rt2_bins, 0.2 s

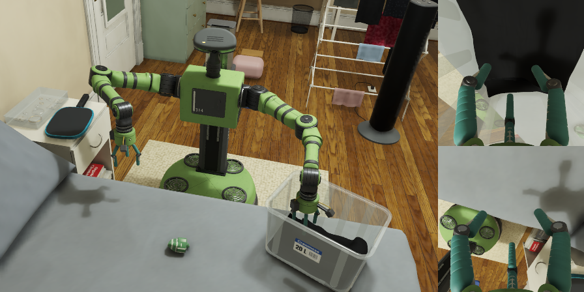R 461 -269 174, 13 5 -99, 77 -64 7, 89. L 561 477 93, 3 9 -100, 100 0 3, 78. Camera 1692 281 1222, -80 -11 -58, -18 98 6

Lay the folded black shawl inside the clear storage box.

0 128 128 128 128 128 128 33 127 125 129 126 127 139 59
